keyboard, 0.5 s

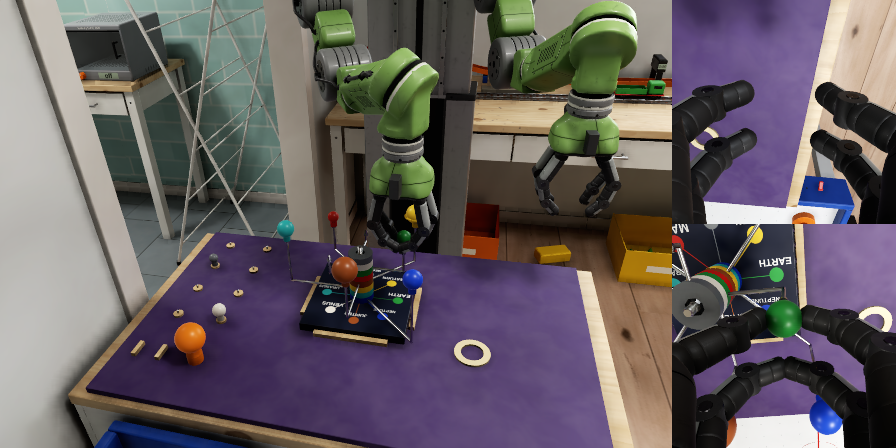R 78 462 697, 0 100 0, 94 0 -33, 17, tips 18 -16 145, 18 17 146, -18 5 141, -18 -5 141. L 350 424 731, 0 100 0, 99 0 -15, 38, tips 19 27 146, 18 -27 146, -18 -27 146, -18 27 146. Base. Camera 1408, -3 52 85, 100 6 0

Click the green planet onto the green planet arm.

R> f6 x15 L> x1
